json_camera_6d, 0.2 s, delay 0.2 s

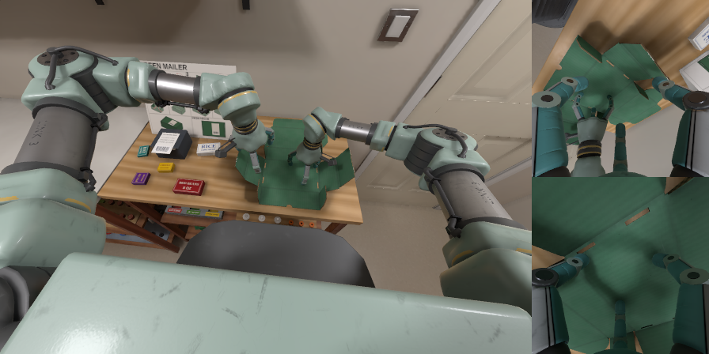R 153 -28 725, -1 55 83, -91 33 -23, 100, tips 0 -58 147, 50 29 147, -51 29 147. L -33 -77 564, 10 32 94, -93 -31 20, 100, tips 0 58 146, 51 -29 147, -50 -29 147. Base. Head 6 56. Camera 1457, 0 -55 -83
{"right": {"position": [0.153, -0.028, 0.725], "rotation": [0.404, 0.764, -0.503, -0.915, 0.331, -0.232], "gripper": 0.100, "thumb": [0.000, -0.058, 0.147], "index": [0.050, 0.029, 0.147], "middle": [-0.051, 0.029, 0.147]}, "left": {"position": [-0.033, -0.077, 0.564], "rotation": [-0.356, 0.896, -0.264, -0.929, -0.308, 0.204], "gripper": 0.100, "thumb": [0.000, 0.058, 0.146], "index": [0.051, -0.029, 0.147], "middle": [-0.050, -0.029, 0.147]}, "base": [0.000, 0.000, 0.000], "head": [0.108, 0.986]}

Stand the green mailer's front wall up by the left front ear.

{"right": {"position": [0.154, -0.019, 0.736], "rotation": [0.400, 0.763, -0.507, -0.917, 0.335, -0.219], "gripper": 0.100, "thumb": [0.000, -0.061, 0.147], "index": [0.045, 0.030, 0.147], "middle": [-0.052, 0.031, 0.148]}, "left": {"position": [-0.026, -0.011, 0.557], "rotation": [-0.170, 0.836, -0.522, -0.985, -0.140, 0.097], "gripper": 0.100, "thumb": [0.000, 0.058, 0.146], "index": [0.050, -0.030, 0.146], "middle": [-0.050, -0.029, 0.147]}, "base": [0.000, 0.000, 0.000], "head": [0.108, 0.985]}
